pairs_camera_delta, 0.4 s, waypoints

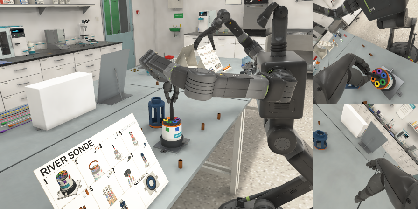R 307 -355 1636, 3 94 34, -96 -7 28, 96, tips 15 -12 123, 21 106 124, 4 106 125, -13 107 122, -28 104 102. L 66 -22 1198, 3 94 34, -78 23 -59, 9, tips 16 -35 125, 25 -59 126, 5 -59 126, -10 -43 56, -22 -42 51. Base. Camera 626, -3 -94 -34

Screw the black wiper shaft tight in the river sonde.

R: position x=+0 y=+0 z=+0 rotation rx=+0.1 ry=+0.0 rz=-0.1 | L: position x=+1 y=+0 z=+0 rotation rx=-1.1 ry=-44.4 rz=-16.1 grip=+13 thumb thumb_x=-1 thumb_y=+6 thumb_z=-1 index index_x=-1 index_y=-7 index_z=-1 middle middle_x=+0 middle_y=-6 middle_z=-1 ring ring_x=+0 ring_y=+2 ring_z=+6 little little_x=+0 little_y=+2 little_z=+5 | base forward=+0 left=+0 turn_left=+0.0
